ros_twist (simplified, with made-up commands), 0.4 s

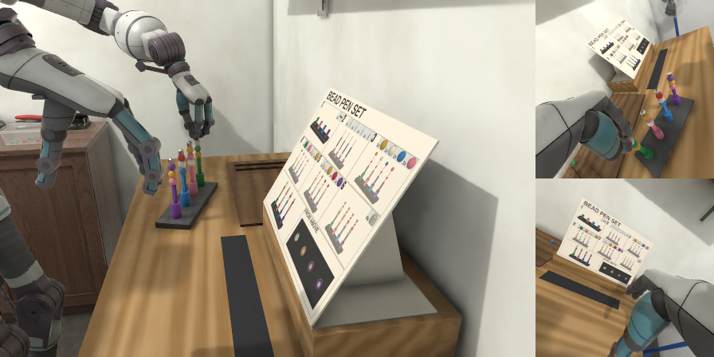R 488 -349 289, 0 0 -100, 100 0 0, 119, tips 21 -14 152, 30 130 154, 6 130 155. L 499 279 182, 0 2 -100, -82 57 1, 0, tips 22 -46 153, 34 -68 154, 9 -65 154. Base. Camera 720 -845 482, -1 93 -37, 100 1 -1

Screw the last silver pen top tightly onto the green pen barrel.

right_twist: {linear: {x: 0.000, y: 0.000, z: 0.000}, angular: {x: 0.00, y: 0.00, z: 0.00}}
right_gripper: {position: 0.119}
right_thumb: {thumb_x: 0.000, thumb_y: 0.000, thumb_z: 0.000}
right_index: {index_x: 0.000, index_y: 0.000, index_z: 0.000}
right_middle: {middle_x: 0.000, middle_y: 0.000, middle_z: 0.000}
left_twist: {linear: {x: 0.002, y: 0.000, z: 0.002}, angular: {x: 0.00, y: -0.01, z: -1.15}}
left_gripper: {position: 0.000}
left_thumb: {thumb_x: 0.000, thumb_y: 0.000, thumb_z: 0.000}
left_index: {index_x: 0.000, index_y: 0.000, index_z: 0.000}
left_middle: {middle_x: 0.000, middle_y: 0.000, middle_z: 0.000}
cmd_vel: {linear: {x: 0.000, y: 0.000}, angular: {z: 0.000}}
